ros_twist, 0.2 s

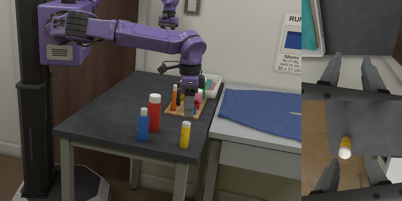R 539 -542 127, 7 0 -100, 10 100 1, 48. L 517 244 212, 0 0 -100, -88 47 0, 40. Base. Camera 368 -1539 517, 5 94 -34, 100 -2 7

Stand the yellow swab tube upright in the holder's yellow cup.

right_twist: {linear: {x: -0.005, y: -0.014, z: -0.161}, angular: {x: -0.01, y: 0.00, z: -0.01}}
right_gripper: {position: 0.048}
left_twist: {linear: {x: 0.000, y: 0.000, z: 0.000}, angular: {x: 0.00, y: 0.00, z: 0.00}}
left_gripper: {position: 0.040}
cmd_vel: {linear: {x: 0.000, y: 0.000}, angular: {z: 0.00}}
